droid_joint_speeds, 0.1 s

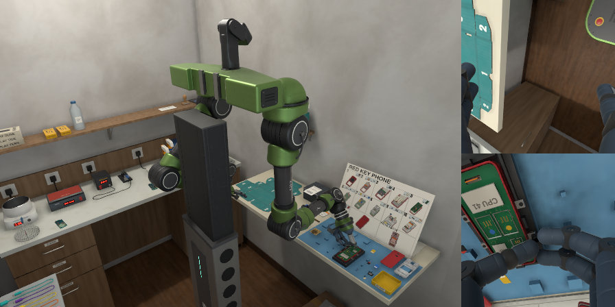R joints -9 -5 94 -42 -96 -72, 436 -248 932, 11 -6 -99, 15 99 -4, 0, tips 0 -8 129, 12 8 131, -12 5 130. L joints 8 -56 137 0 -94 0, 160 232 1010, 45 6 -89, -88 -13 -45, 126, tips 0 75 145, 12 -74 147, -12 -74 147. Torso joints 831. Base. Camera -588 -930 1931, 49 77 -41, 83 -56 -6

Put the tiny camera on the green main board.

[0.15, 0.10, -0.12, -0.02, 0.11, -0.04, 1.00, 0.000, 0.000, 0.000, 0.000, 0.000, 0.000, 0.000, 0.000, 0.000, 0.02, 0.00, 0.00, 0.00, 0.00, -0.02, 0.00, 0.000, 0.000, 0.000, 0.000, 0.000, 0.000, 0.000, 0.000, 0.000, 0.000, 0.000, 0.000, 0.00]
